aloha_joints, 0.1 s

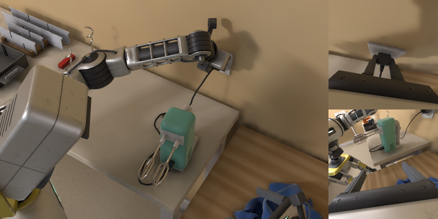R joints 67 45 -38 61 -52 107 -75, 485 -241 126, -21 89 -40, 97 23 1, 101. L joints 99 10 -76 44 -129 87 56, 695 176 166, 57 28 -77, 45 -89 0, 35. Torso joints 295. Camera 69 -526 972, 36 57 -74, 85 -52 1
[1.729, 0.178, -1.319, 0.770, -2.247, 1.512, 0.986, 0.31, 1.167, 0.782, -0.667, 1.073, -0.910, 1.872, -1.305, 0.92, 0.295]

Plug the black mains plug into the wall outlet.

[1.724, 0.182, -1.323, 0.749, -2.264, 1.477, 0.969, 0.22, 1.171, 0.775, -0.671, 1.061, -0.915, 1.875, -1.308, 0.92, 0.295]
